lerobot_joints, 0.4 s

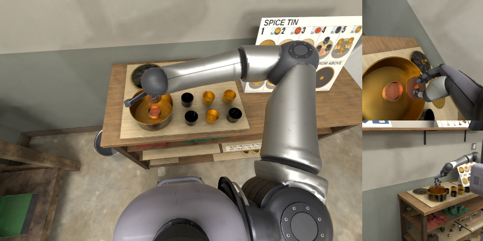R joints 103 25 77 117 59 72 -94, 451 69 132, 0 -1 -100, 97 24 0, 11, tips 12 26 105, 21 48 105, 6 51 105, -8 36 47. Torso joints 791. Base. Head -5 64. Camera 113 -6 593, 44 -4 -90, -9 -100 0
{"j1.pos": 103.1, "j2.pos": 24.8, "j3.pos": 76.5, "j4.pos": 116.8, "j5.pos": 59.4, "j6.pos": 72.1, "j7.pos": -94.0, "grip.pos": 14, "thumb_x.pos": 12.0, "thumb_y.pos": 26.0, "thumb_z.pos": 104.7, "index_x.pos": 20.6, "index_y.pos": 48.1, "index_z.pos": 105.3, "middle_x.pos": 5.6, "middle_y.pos": 51.0, "middle_z.pos": 104.7, "ring_x.pos": -8.2, "ring_y.pos": 35.9, "ring_z.pos": 47.1, "t1.pos": 791.2, "forward.pos": 0.0, "left.pos": 0.0, "turn_left.pos": 0.0, "pan.pos": -5.0, "tilt.pos": 63.9}

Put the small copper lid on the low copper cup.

{"j1.pos": 101.3, "j2.pos": 22.3, "j3.pos": 76.8, "j4.pos": 116.9, "j5.pos": 57.6, "j6.pos": 72.7, "j7.pos": -92.4, "grip.pos": 0, "thumb_x.pos": 13.0, "thumb_y.pos": 33.0, "thumb_z.pos": 102.7, "index_x.pos": 19.4, "index_y.pos": 43.8, "index_z.pos": 103.7, "middle_x.pos": 5.3, "middle_y.pos": 47.7, "middle_z.pos": 103.6, "ring_x.pos": -8.2, "ring_y.pos": 36.1, "ring_z.pos": 47.8, "t1.pos": 790.5, "forward.pos": 0.0, "left.pos": 0.0, "turn_left.pos": 0.0, "pan.pos": -5.0, "tilt.pos": 63.8}
